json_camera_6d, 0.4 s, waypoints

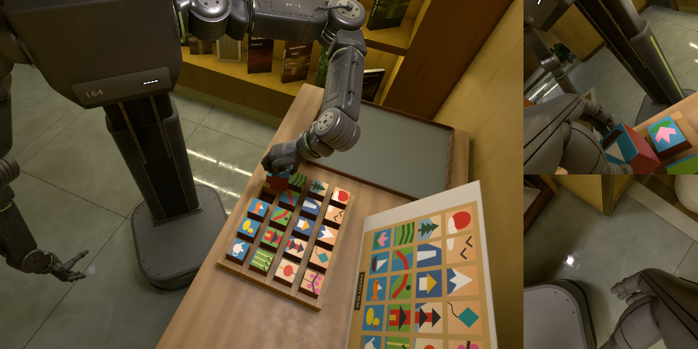R -608 307 1052, 45 -14 88, -29 91 29, 81, tips 13 -10 103, 18 89 104, 3 90 105, -11 90 102, -24 88 86. L 49 -13 766, -4 59 81, 98 19 -8, 39, tips 12 -13 104, 20 -64 105, 6 -64 105, -8 -35 47, -18 -35 43. Base. Camera 1608, 4 -58 -81
{"right": {"position": [-0.608, 0.307, 1.052], "rotation": [0.844, 0.389, -0.368, -0.291, 0.910, 0.294], "gripper": 0.081, "thumb": [0.013, -0.010, 0.103], "index": [0.018, 0.089, 0.104], "middle": [0.003, 0.090, 0.105], "ring": [-0.011, 0.090, 0.102], "little": [-0.024, 0.088, 0.086]}, "left": {"position": [0.049, -0.013, 0.766], "rotation": [0.200, -0.789, 0.581, 0.979, 0.188, -0.082], "gripper": 0.039, "thumb": [0.012, -0.013, 0.104], "index": [0.020, -0.064, 0.105], "middle": [0.006, -0.064, 0.105], "ring": [-0.008, -0.035, 0.047], "little": [-0.018, -0.035, 0.043]}, "base": [0.000, 0.000, 0.000]}

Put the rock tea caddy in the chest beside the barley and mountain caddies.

{"right": {"position": [-0.609, 0.307, 1.052], "rotation": [0.844, 0.389, -0.368, -0.291, 0.910, 0.294], "gripper": 0.081, "thumb": [0.013, -0.010, 0.103], "index": [0.018, 0.089, 0.104], "middle": [0.003, 0.090, 0.105], "ring": [-0.011, 0.090, 0.102], "little": [-0.024, 0.088, 0.086]}, "left": {"position": [0.018, 0.003, 0.776], "rotation": [0.388, -0.737, 0.553, 0.921, 0.339, -0.194], "gripper": 0.024, "thumb": [0.014, -0.032, 0.101], "index": [0.019, -0.054, 0.103], "middle": [0.005, -0.054, 0.102], "ring": [-0.008, -0.035, 0.047], "little": [-0.018, -0.034, 0.044]}, "base": [0.000, 0.000, 0.000]}
